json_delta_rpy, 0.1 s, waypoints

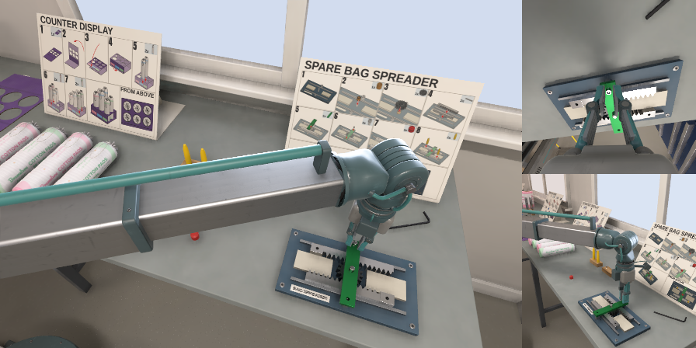R 533 -837 59, 0 0 -100, -18 -98 0, 13. Base. Camera 178 -721 617, 64 18 -75, 29 -96 2

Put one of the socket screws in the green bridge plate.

{"arm": {"position": {"x": 0.3, "y": 0.0, "z": -0.5}, "rotation": {"roll": 0.3, "pitch": -0.1, "yaw": 0.6}, "grip": 0.19}, "base": {"forward": -0.1, "left": 0.5, "turn_left": 0.0}}
